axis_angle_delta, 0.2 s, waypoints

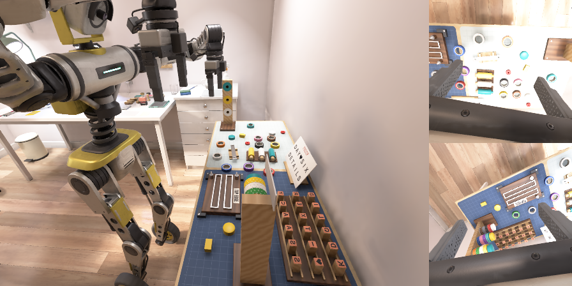R 390 -114 408, -1 0 -100, 0 100 0, 110. L 372 271 298, 0 0 -100, 0 100 0, 110. Base. Camera 634 -525 526, -29 81 -51, 95 30 -5

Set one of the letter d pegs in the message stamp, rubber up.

right position: -0.3 -0.1 0.1; rotation: 0.09 -1.00 0.01 0.2
left position: -0.2 0.0 0.2; rotation: 0.00 -0.97 -0.24 0.5
base: 1.5 0.0 -2.5
